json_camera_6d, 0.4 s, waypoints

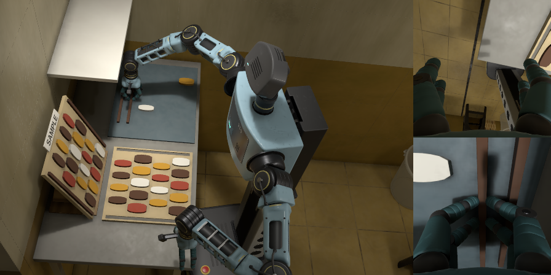R -345 -195 2080, -11 58 81, -99 -8 -8, 7, tips 19 -11 131, 19 12 131, -19 12 131, -19 -12 130. L -76 374 1527, -12 58 81, -20 -81 55, 112, tips 19 66 131, 19 -66 131, -19 -66 131, -19 66 131. Base. Camera 1628, 11 -58 -81
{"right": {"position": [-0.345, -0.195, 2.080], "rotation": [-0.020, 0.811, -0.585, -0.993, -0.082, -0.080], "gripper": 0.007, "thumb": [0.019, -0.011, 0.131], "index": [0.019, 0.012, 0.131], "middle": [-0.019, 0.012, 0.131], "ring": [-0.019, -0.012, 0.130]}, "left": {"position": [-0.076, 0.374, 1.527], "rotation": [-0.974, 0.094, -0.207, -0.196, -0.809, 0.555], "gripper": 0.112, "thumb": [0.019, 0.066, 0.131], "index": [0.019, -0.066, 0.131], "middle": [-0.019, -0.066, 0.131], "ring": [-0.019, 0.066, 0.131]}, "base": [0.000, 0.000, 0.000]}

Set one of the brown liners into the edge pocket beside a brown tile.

{"right": {"position": [-0.341, -0.203, 2.061], "rotation": [-0.020, 0.811, -0.585, -0.993, -0.082, -0.080], "gripper": 0.000, "thumb": [0.019, -0.004, 0.128], "index": [0.019, 0.003, 0.127], "middle": [-0.019, 0.003, 0.127], "ring": [-0.019, -0.003, 0.127]}, "left": {"position": [-0.076, 0.375, 1.526], "rotation": [-0.974, 0.096, -0.203, -0.195, -0.809, 0.554], "gripper": 0.112, "thumb": [0.019, 0.066, 0.131], "index": [0.019, -0.066, 0.131], "middle": [-0.019, -0.066, 0.131], "ring": [-0.019, 0.066, 0.131]}, "base": [-0.001, -0.001, -0.001]}
